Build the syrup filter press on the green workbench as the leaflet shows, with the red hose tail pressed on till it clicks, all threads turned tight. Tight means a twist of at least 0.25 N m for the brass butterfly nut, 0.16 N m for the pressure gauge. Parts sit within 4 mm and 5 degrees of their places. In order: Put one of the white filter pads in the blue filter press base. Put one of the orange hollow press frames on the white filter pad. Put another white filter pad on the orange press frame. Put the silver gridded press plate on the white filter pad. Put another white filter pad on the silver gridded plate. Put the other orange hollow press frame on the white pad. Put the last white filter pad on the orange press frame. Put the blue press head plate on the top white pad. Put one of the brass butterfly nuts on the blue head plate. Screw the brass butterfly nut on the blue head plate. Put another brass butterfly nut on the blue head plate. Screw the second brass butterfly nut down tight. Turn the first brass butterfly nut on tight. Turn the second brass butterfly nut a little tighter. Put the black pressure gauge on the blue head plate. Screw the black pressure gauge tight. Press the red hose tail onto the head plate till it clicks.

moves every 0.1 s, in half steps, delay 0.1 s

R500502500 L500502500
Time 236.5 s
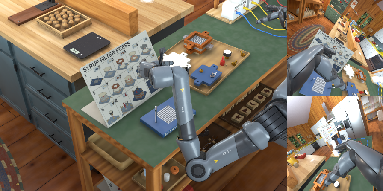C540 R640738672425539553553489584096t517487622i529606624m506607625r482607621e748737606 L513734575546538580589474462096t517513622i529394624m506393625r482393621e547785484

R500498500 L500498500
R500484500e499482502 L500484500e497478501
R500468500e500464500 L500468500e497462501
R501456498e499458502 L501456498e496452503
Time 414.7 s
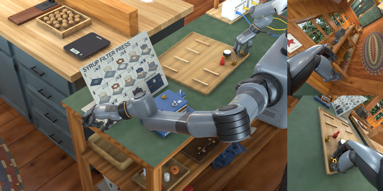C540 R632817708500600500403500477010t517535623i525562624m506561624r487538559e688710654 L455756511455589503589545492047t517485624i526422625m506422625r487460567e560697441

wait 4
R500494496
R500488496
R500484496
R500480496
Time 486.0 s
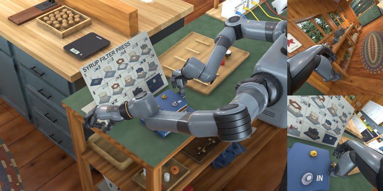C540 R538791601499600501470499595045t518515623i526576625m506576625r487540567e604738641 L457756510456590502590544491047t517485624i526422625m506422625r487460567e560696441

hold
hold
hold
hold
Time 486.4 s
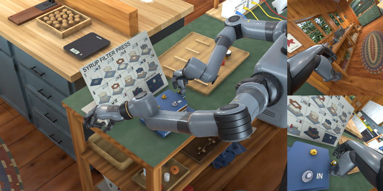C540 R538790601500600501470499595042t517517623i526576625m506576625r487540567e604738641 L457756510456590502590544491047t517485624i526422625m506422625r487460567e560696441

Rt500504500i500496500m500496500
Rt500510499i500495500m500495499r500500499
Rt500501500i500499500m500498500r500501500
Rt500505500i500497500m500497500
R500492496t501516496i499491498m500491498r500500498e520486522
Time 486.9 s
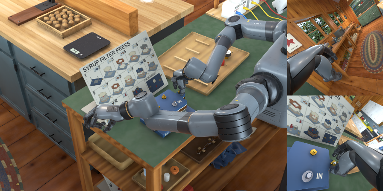C540 R538790601500600500470499596034t517522623i526573625m506572624r487540566e604738641 L457756510456590502590544491047t517485624i526422625m506422625r487460567e560696441

R500476496t500505499i500497499m500498499r500499500e516464525
R499460497500494500500t500496501i500502501m500502501r500500501e519442531
R499450497500484500500t500489502i500505501e528444536
R500458496499476497500t500493502i500503501m500503501e538458539
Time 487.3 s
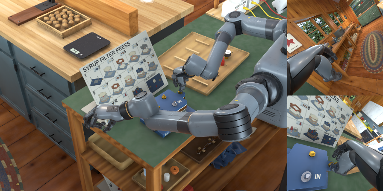C540 R538782601499600501465499594030t517524623i526571625m506571625r487540567e604729643 L457756510457590502590544491047t517485624i526422625m506422625r487460567e560696441

R500480496498470499500t500497500
R499498497500466500500
R501502498500464500500
R502502497500462500500
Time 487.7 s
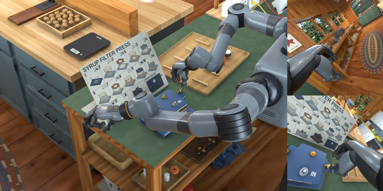C540 R538780601500600500445500584034t517521623i526572625m506572625r487541567e608725647 L457756510456590502590544491047t517485624i526422625m506422625r487460567e560696441

R500502496500464500500
R500502496500464500500
R500504496500464500500e556486536
R502504497498464499500
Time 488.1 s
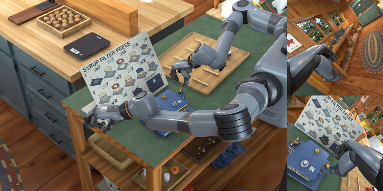C540 R538780601500600501422499562034t517521623i526572625m506572625r487541567e614723652 L457756510456590502590544491047t517485624i526422625m506422625r487460567e560696441

R501502498498464499500
R499502497500464500500
R500502496500464500500
R500502496498464499500
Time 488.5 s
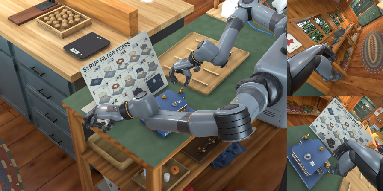C540 R538780601500600501407500538034t517521623i526572625m506572625r487541567e621722655 L457756510456590502590544491047t517485624i526422625m506422625r487460567e560696441

R500502496497464501500
R502504497499464502500
R502504497500464500500e550486516
R500504496500464500500
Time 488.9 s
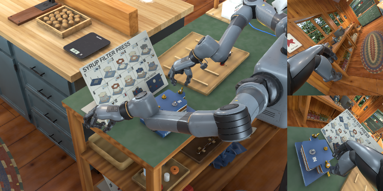C540 R539780601500600500401500510034t517521623i526572625m506572625r487541567e627720658 L457756510456590502590544491047t517485624i526422625m506422625r487460567e560696441

R499502497500466500500
R501504498498466499500
R500504496498464499500
R500504496500464500500
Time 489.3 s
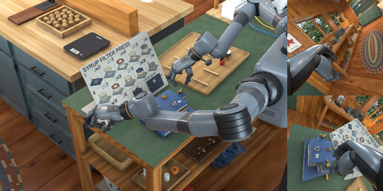C540 R539781601500600500401500486034t517521623i526572625m506572625r487541567e631718660 L457756510456590502590544491047t517485624i526422625m506422625r487460567e560696441

R500504496500464500500
R502504497500464500500
R502504497498464499500
R501504494498464499500
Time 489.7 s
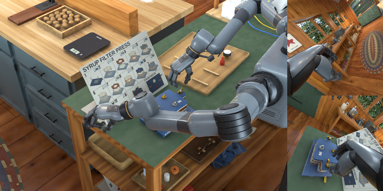C540 R539781602500600500409500459034t517521623i526572625m506572625r487541567e632715660 L457756510456590502590544491047t517485624i526422625m506422625r487460567e560696441

R501504494501464498500
R502506497501464498500
R501504494500464500500
R501504494500464500500
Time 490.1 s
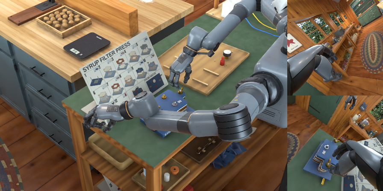C540 R539781601500600499426500433034t517521623i526572625m506572625r487541567e631712659 L457756510456590502590544491047t517485624i526422625m506422625r487460567e560696441

R502504497500462500500
R502504497500462500500
R501504494500464500500e496518500
R500504496501464498500
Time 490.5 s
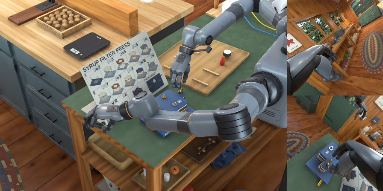C540 R539782602500600499448499415034t517521623i526572625m506572625r487541567e627715658 L457756510456590502590544491047t517485624i526422625m506422625r487460567e560696441

R500504496503464499500
R502504497500464500500
R502506497500464500500
R502504497500464500500
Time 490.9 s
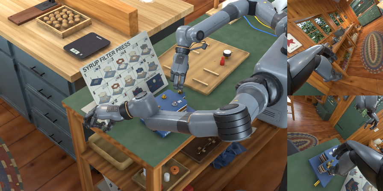C540 R540782602500600499470499405034t517521623i526572625m506572625r487541567e623719656 L457756510456590502590544491047t517485624i526422625m506422625r487460567e560696441

R500504496501464498500
R500504496501464498500
R500504496500464500500e481510489
R501504498502464501500
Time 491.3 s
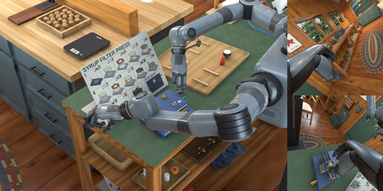C540 R540783601500600499498499400034t517521623i526572625m506572625r487541567e617722653 L457756510456590502590544491047t517485624i526422625m506422625r487460567e560696441

R501502498502464501500
R502504497500464500500
R500504496501464498500
R499504497501466498500
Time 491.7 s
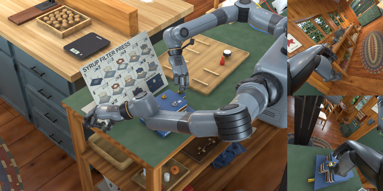C540 R540784602500600499526499403034t517521623i526572625m506572625r487541567e611724649 L457756510456590502590544491047t517485624i526422625m506422625r487460567e560696441

R499504497500468500500
R502504497502472501500
R502502497502480501500
R500502496500490500500
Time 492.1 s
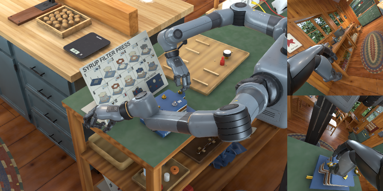C540 R540784602500600499549499413034t517521623i526572625m506572625r487541567e607725646 L457756510456590502590544491047t517485624i526422625m506422625r487460567e560696441

hold
hold
hold
R502514497503500499500t500505500i500495500m500495500
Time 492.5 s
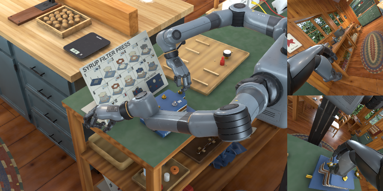C540 R540784602500600499549499413034t517521623i526572625m506572625r487541567e606725645 L457756510456590502590544491047t517485624i526422625m506422625r487460567e560696441

R502526497503502499500e508506507
R500530496m500496500
R499526497502502501500t500506499i500497499m500497499r500500499
R500518496t500501500i500499500m500499500
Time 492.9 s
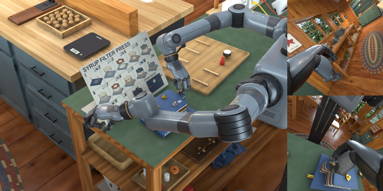C540 R540790602500600500548500412024t517526623i525567625m506567624r487541567e606727645 L457756510456590502590544491047t517485624i526422625m506422625r487460567e561697441

R502506497t500504499i500497499m500497499
Rt501509498i500494499m500495499r500500497
Rt500498500i500501500m500501500r500500501
Rt501503502m500494501
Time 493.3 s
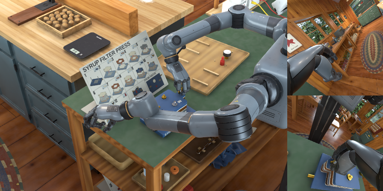C540 R540790602500600500548500412014t517532622i525563624m506563624r487541565e606727645 L457756510456590502590544491047t517485624i526422625m506422625r487460567e561697441

Rt501506502m500493500
Rt501509501
Rt502515498m500490496
Rt503520495
